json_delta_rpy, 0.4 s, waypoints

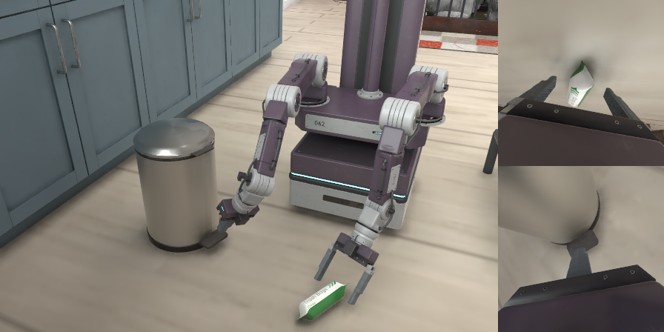R 513 -304 101, -11 -54 -83, -80 55 -25, 0. L 558 73 40, 58 -27 -77, 42 91 0, 110. Camera 1506 263 974, -78 -37 -50, -42 91 -2

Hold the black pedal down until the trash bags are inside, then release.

{"right": {"position": {"x": -0.4, "y": -0.1, "z": -0.2}, "rotation": {"roll": -0.1, "pitch": 0.0, "yaw": 0.0}}, "left": {"position": {"x": 6.6, "y": -2.7, "z": -16.9}, "rotation": {"roll": 0.0, "pitch": 0.2, "yaw": 0.5}}}
